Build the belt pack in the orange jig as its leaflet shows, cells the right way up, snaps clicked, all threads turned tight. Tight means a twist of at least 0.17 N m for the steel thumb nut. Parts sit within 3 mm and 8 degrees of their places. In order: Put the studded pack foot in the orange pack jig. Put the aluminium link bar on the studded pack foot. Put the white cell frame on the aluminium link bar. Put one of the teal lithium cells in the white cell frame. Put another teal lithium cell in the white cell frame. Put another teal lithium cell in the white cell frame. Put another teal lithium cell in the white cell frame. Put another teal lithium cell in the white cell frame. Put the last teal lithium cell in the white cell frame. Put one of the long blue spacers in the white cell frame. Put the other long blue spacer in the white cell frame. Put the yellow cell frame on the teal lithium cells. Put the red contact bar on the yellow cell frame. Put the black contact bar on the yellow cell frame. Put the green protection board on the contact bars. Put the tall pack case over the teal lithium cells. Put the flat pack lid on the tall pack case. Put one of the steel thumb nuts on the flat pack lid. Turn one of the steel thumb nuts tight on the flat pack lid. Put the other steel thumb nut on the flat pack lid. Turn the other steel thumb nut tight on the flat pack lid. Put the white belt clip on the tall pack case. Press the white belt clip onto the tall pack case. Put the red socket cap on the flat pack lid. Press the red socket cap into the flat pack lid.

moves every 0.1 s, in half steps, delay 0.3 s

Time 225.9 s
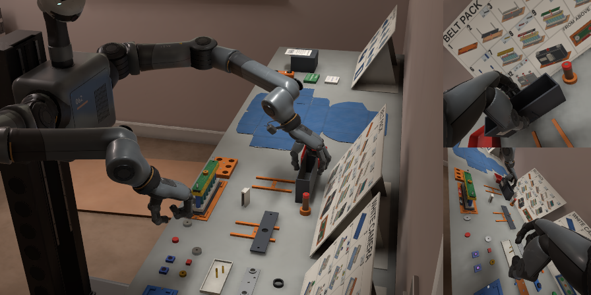C529 R467699523500600501591500542015t517525608i526568609m506544575r487540567e358642516 L559725623500600500404500528054t517488623i527418625m506418625r487459566e481657698

Li500505500m500505500
Lt500496500i499505500m500505500
Lt500501500i500502500m500501500
Lt501491499i500504499m500504499r500500499
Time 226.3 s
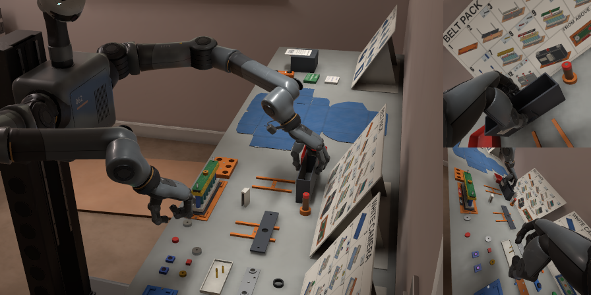C529 R467699523500600501591500542015t517525608i526568609m506544575r487540567e358642516 L559725623500600500404500528041t517482623i526425625m506425625r487459566e481657698

Lt502481496i499508498m500508497r500500497
L500498500t502473493i499512497m500512496
L500482500r500500497
L500462500t502474493i499514497m500513496r500500497
L498444499
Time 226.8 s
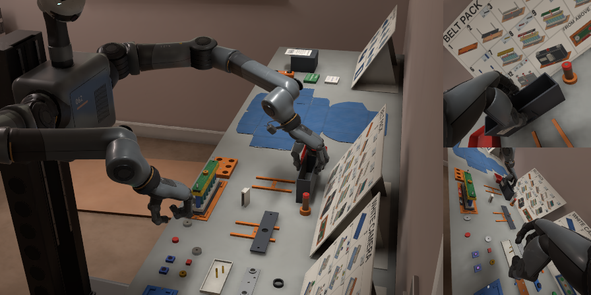C529 R467699523500600501591500542015t517525608i526568609m506544575r487540567e358642516 L559725623500600500404500528036t517480623i526428625m506428625r487459565e481657698

L496438499r500500497
L488442498
L474456497r500499497
L451468491
